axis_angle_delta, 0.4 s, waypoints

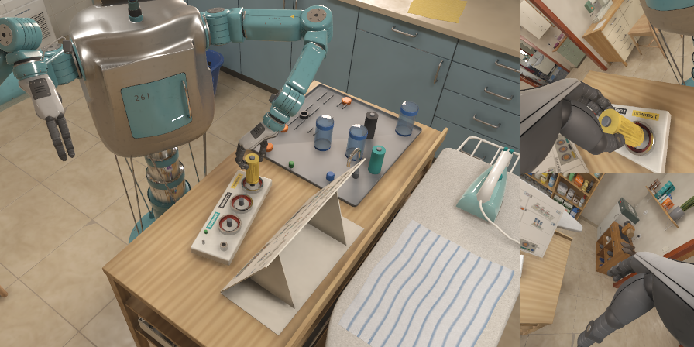R 442 -273 443, 0 0 -100, 100 0 0, 96, tips 15 -12 123, 21 106 124, 4 106 125. L 402 191 139, -1 -1 -100, -4 100 -1, 34, tips 16 -22 124, 24 -71 126, 6 -71 126. Base. Camera 1342 -221 1142, -63 29 -72, 43 90 0

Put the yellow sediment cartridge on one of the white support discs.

left position: 0.0 0.0 -1.8; gripper: 1.9; thumb: 0.2 -2.2 -0.6; index: -0.2 1.1 -0.2; middle: 0.0 1.1 -0.4
base: 0.0 0.0 0.0
